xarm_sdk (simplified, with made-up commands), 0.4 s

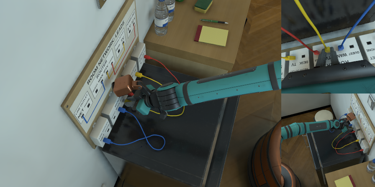R 980 103 94, 76 -8 -65, 10 99 0, 15. Camera 755 530 976, 19 -47 -86, -96 -27 -6
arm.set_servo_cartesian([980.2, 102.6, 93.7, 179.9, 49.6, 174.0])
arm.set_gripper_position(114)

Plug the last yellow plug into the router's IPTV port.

arm.set_servo_cartesian([992.4, 101.9, 93.3, 180.0, 49.5, 174.1])
arm.set_gripper_position(0)
